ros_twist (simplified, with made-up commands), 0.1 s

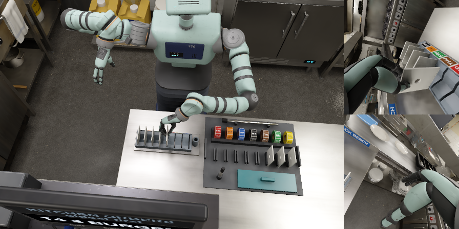R 396 -300 363, 0 0 -100, 92 -39 0, 81, tips 13 -10 103, 18 89 104, 3 90 105. L 528 -51 131, 42 -6 -90, -3 100 -8, 0, tips 13 -33 104, 21 -45 105, 6 -46 104. Base. Camera 1071 10 1249, -50 -4 -87, -8 100 0

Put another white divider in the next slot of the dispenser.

right_twist: {linear: {x: 0.000, y: 0.000, z: 0.000}, angular: {x: 0.00, y: 0.00, z: 0.00}}
right_gripper: {position: 0.081}
right_thumb: {thumb_x: 0.000, thumb_y: 0.000, thumb_z: 0.000}
right_index: {index_x: 0.000, index_y: 0.000, index_z: 0.000}
right_middle: {middle_x: 0.000, middle_y: 0.000, middle_z: 0.000}
left_twist: {linear: {x: 0.004, y: -0.002, z: -0.053}, angular: {x: 0.00, y: 0.00, z: 0.00}}
left_gripper: {position: 0.000}
left_thumb: {thumb_x: 0.000, thumb_y: 0.000, thumb_z: 0.000}
left_index: {index_x: 0.000, index_y: 0.000, index_z: 0.000}
left_middle: {middle_x: 0.000, middle_y: 0.000, middle_z: 0.000}
cmd_vel: {linear: {x: 0.000, y: 0.000}, angular: {z: 0.00}}
